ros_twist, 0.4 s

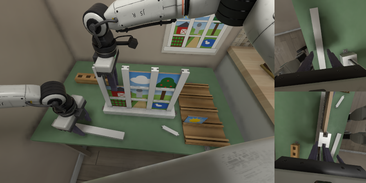R 478 12 950, 0 0 -100, -96 28 0, 19. L 391 182 799, 0 0 -100, 92 -38 0, 60. Base. Head -12 53. Camera 143 -15 1339, 59 -12 -80, -21 -98 0

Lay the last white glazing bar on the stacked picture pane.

right_twist: {linear: {x: -0.056, y: 0.014, z: 0.111}, angular: {x: 0.01, y: 0.02, z: -0.08}}
right_gripper: {position: 0.040}
left_twist: {linear: {x: 0.000, y: 0.000, z: 0.000}, angular: {x: 0.00, y: 0.00, z: 0.00}}
left_gripper: {position: 0.060}
cmd_vel: {linear: {x: 0.000, y: 0.000}, angular: {z: 0.000}}
head: {pan: 0.00, tilt: 0.00}
